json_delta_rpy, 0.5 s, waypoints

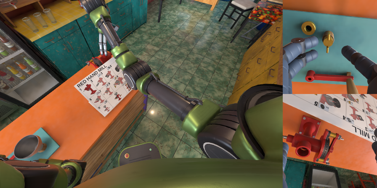R 722 50 349, -9 8 -99, -93 34 11, 126, tips 0 -75 146, 12 74 147, -12 74 147. L 176 656 84, 0 0 -100, -67 74 0, 35, tips 0 27 145, 12 -26 146, -12 -26 146. Base. Camera 99 -13 782, 49 -12 -86, -23 -97 0

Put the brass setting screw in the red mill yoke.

{"right": {"position": {"x": 0.0, "y": 0.3, "z": -0.1}}, "left": {"position": {"x": 1.4, "y": 1.2, "z": -17.5}, "rotation": {"roll": -0.2, "pitch": 0.0, "yaw": -0.1}, "grip": 0.20, "thumb": {"thumb_x": 0.0, "thumb_y": -5.9, "thumb_z": 0.0}, "index": {"index_x": 0.0, "index_y": 4.0, "index_z": 0.0}, "middle": {"middle_x": 0.0, "middle_y": 4.0, "middle_z": 0.0}}}
